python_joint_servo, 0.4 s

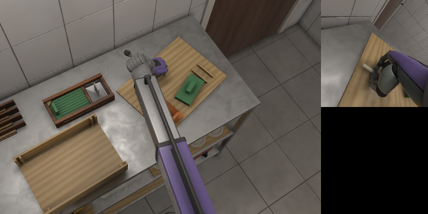R joints 36 79 254 -37 -69 81, 616 -534 15, 0 0 -100, -28 -96 0, 0, tips 18 37 104, 20 57 103, 6 34 82, -8 30 73, -17 31 65. Torso joints 621. Base. Camera 217 179 1411, 18 -39 -90, -80 -60 9
arm.servo_j([0.628, 1.372, 0.254, -0.650, -1.206, 1.420])
arm.gripper.move(0.000)
arm.move_thumb(0.018, 0.037, 0.104)
arm.move_index(0.020, 0.057, 0.103)
arm.move_middle(0.006, 0.034, 0.082)
arm.move_ring(-0.008, 0.030, 0.073)
arm.move_little(-0.017, 0.031, 0.065)
torso.move(0.621)
base.move(0.000, 0.000, 0.000)

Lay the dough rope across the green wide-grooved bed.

arm.servo_j([0.628, 1.415, 0.248, -0.641, -1.241, 1.392])
arm.move_thumb(0.018, 0.041, 0.102)
arm.move_index(0.020, 0.054, 0.101)
arm.move_middle(0.006, 0.032, 0.075)
arm.move_ring(-0.008, 0.029, 0.067)
arm.move_little(-0.016, 0.031, 0.060)
